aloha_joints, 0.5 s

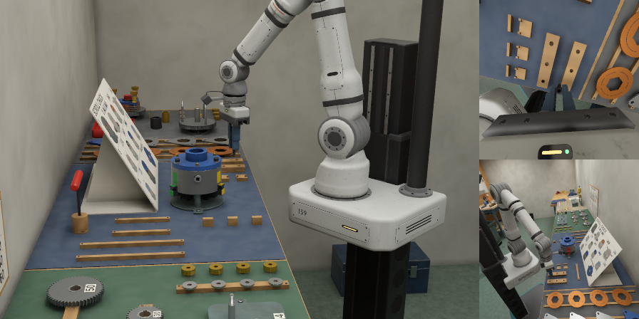R joints 78 7 133 0 41 -60, 133 -345 71, 0 0 -100, -32 -95 0, 12. Torso joints 439. Base. Camera 1477 1013 611, -68 -67 -29, -71 71 1
[1.365, 0.114, 2.319, 0.004, 0.712, -1.046, 0.10, 0.439, 0.000, 0.000, 0.000]

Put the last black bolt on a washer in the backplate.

[1.122, 0.007, 2.259, 0.004, 0.884, -1.736, 0.00, 0.439, 0.000, 0.000, 0.000]
